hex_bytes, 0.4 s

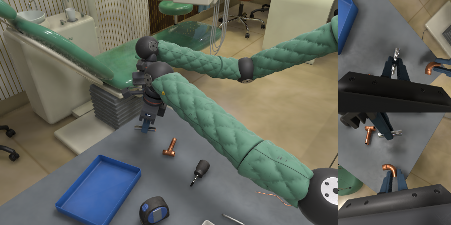R -89 615 843, 0 80 -60, -100 -1 -2, 14. L -93 612 715, -27 96 8, 16 -3 99, 14. Camera 663, -1 61 79, 100 2 0

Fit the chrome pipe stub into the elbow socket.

AEE9147F65EB9D2862FFE6CB79258F52A90483FFFE
